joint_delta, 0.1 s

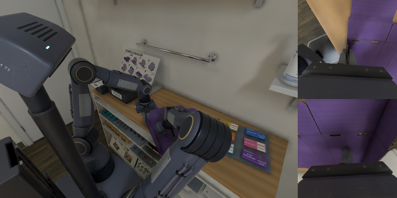R joints -11 25 20 113 -22 36 -22, 412 -1 798, 18 35 -92, -91 42 -1, 0. L joints -47 23 -37 106 -7 59 -102, 412 143 814, 1 0 -100, 88 -47 1, 9. Torso joints 321. Base. Camera -38 -356 1433, 57 59 -58, 70 -71 -3

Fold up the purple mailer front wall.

R500504500499503510500501 L504506503492505507495491 B500500500
